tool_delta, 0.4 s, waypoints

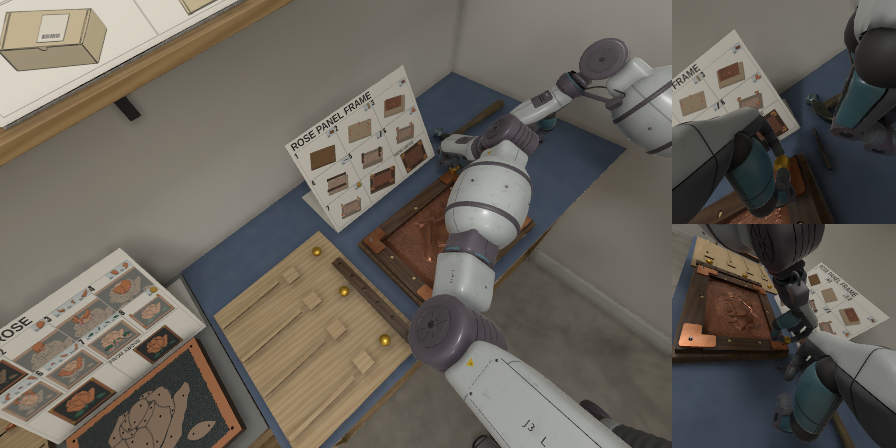R 396 703 642, 0 100 0, -100 0 1, 11, tips 24 36 133, 26 81 135, 8 54 93. L 224 749 617, -4 100 3, 64 5 -77, 9, tips 24 -38 133, 27 -79 135, 9 -55 79. Base. Camera 1607, -14 84 53, 99 16 0

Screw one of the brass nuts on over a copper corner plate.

R500500500500500500501t500500500i500500500m500500500 L500500505500501500491t502493497i501505498m500499499 B500500500
